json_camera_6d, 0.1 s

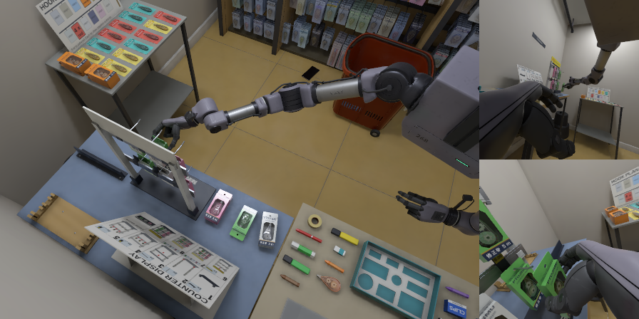R -298 -58 1111, -43 90 7, -87 -43 23, 50, tips 15 14 124, 23 79 125, 5 80 125, -12 42 56, -28 39 51. L 627 134 1085, -52 -40 75, 82 0 57, 63, tips 15 -8 124, 24 -86 126, 5 -86 125, -11 -40 66, -27 -38 59. Base. Camera 1072, -1 -48 -88
{"right": {"position": [-0.298, -0.058, 1.111], "rotation": [-0.240, -0.040, -0.970, -0.873, -0.429, 0.234], "gripper": 0.050, "thumb": [0.015, 0.014, 0.124], "index": [0.023, 0.079, 0.125], "middle": [0.005, 0.080, 0.125], "ring": [-0.012, 0.042, 0.056], "little": [-0.028, 0.039, 0.051]}, "left": {"position": [0.627, 0.134, 1.085], "rotation": [0.229, -0.916, -0.330, 0.823, 0.001, 0.569], "gripper": 0.063, "thumb": [0.015, -0.008, 0.124], "index": [0.024, -0.086, 0.126], "middle": [0.005, -0.086, 0.125], "ring": [-0.011, -0.040, 0.066], "little": [-0.027, -0.038, 0.059]}, "base": [0.000, 0.000, 0.000]}

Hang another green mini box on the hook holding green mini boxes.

{"right": {"position": [-0.303, -0.052, 1.106], "rotation": [-0.251, -0.041, -0.967, -0.868, -0.432, 0.244], "gripper": 0.036, "thumb": [0.016, 0.028, 0.123], "index": [0.023, 0.071, 0.125], "middle": [0.005, 0.071, 0.123], "ring": [-0.012, 0.042, 0.056], "little": [-0.027, 0.039, 0.051]}, "left": {"position": [0.627, 0.134, 1.085], "rotation": [0.229, -0.916, -0.330, 0.823, 0.001, 0.569], "gripper": 0.063, "thumb": [0.015, -0.008, 0.124], "index": [0.024, -0.085, 0.126], "middle": [0.005, -0.086, 0.125], "ring": [-0.012, -0.040, 0.066], "little": [-0.027, -0.038, 0.059]}, "base": [0.000, 0.000, 0.000]}
